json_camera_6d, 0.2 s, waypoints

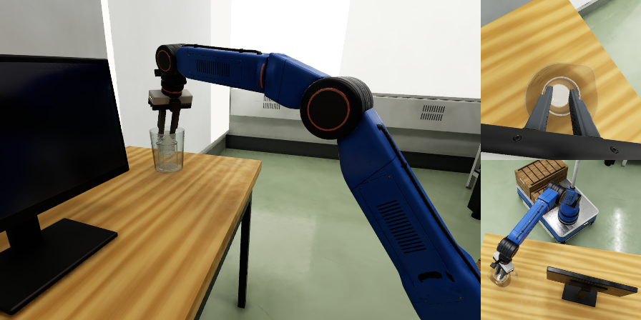R -261 -88 952, -26 76 60, 81 -16 56, 30. Camera 1130, 4 -94 -33
{"arm": {"position": [-0.261, -0.088, 0.952], "rotation": [-0.523, -0.631, 0.573, 0.812, -0.164, 0.560], "gripper": 0.030}}

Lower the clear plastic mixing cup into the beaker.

{"arm": {"position": [-0.261, -0.083, 0.954], "rotation": [-0.522, -0.631, 0.573, 0.812, -0.163, 0.560], "gripper": 0.036}}
